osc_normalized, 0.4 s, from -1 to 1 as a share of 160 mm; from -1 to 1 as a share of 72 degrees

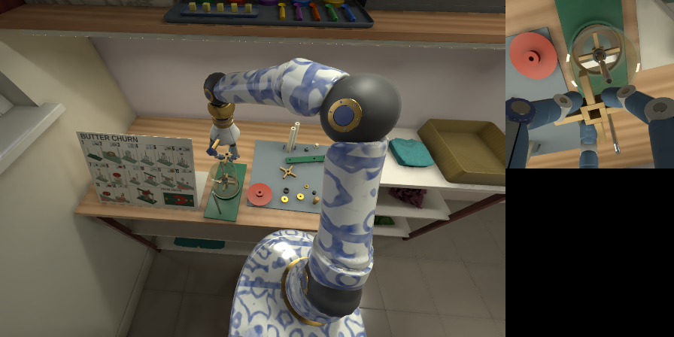R 431 274 221, -1 2 -100, 71 71 1, 24, tips 0 -16 145, 19 10 146, -20 10 146. Base. Camera 12 156 738, 58 4 -81, 7 -100 0

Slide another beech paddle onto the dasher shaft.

[-0.007, 0.015, 0.000, 0.000, 0.000, 0.000, 0.87, 0.000, 0.000, 0.000, 0.000, 0.000, 0.000, 0.000, 0.000, 0.000, 0.000, 0.000, 0.000]
